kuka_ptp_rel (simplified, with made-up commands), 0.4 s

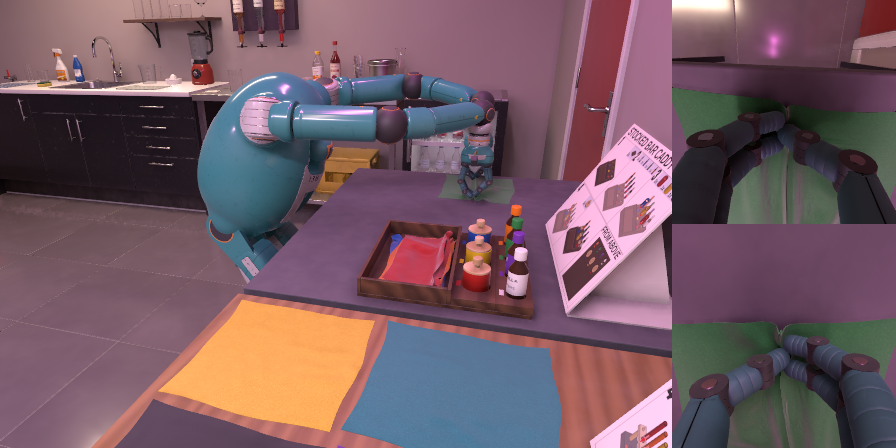R joints 114 19 -70 45 85 -91 -129, 618 32 16, -1 0 -100, -100 1 1, 0, tips 0 -4 142, 12 7 145, -12 7 145. L joints 109 59 -80 75 -84 84 40, 612 224 15, -1 -1 -100, 100 0 -1, 0, tips 0 4 143, 12 -8 144, -12 -7 145. Torso joints 381. Base. Camera 660 -1370 485, -30 87 -38, 95 31 -2

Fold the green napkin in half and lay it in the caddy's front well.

R: PTP_REL {A1 0.37, A2 -0.04, A3 0.18, A4 -0.24, A5 0.08, A6 -0.35, A7 -0.11}
R: SET_middle({middle_x 0.0, middle_y -1.5, middle_z 0.2})
L: PTP_REL {A1 0.33, A2 0.06, A3 0.11, A4 0.16, A5 0.12, A6 0.35, A7 0.19}
L: SET_thumb({thumb_x 0.0, thumb_y -1.1, thumb_z -0.7})
L: SET_index({index_x 0.0, index_y 1.6, index_z 0.0})
L: SET_middle({middle_x 0.0, middle_y 1.7, middle_z 0.1})
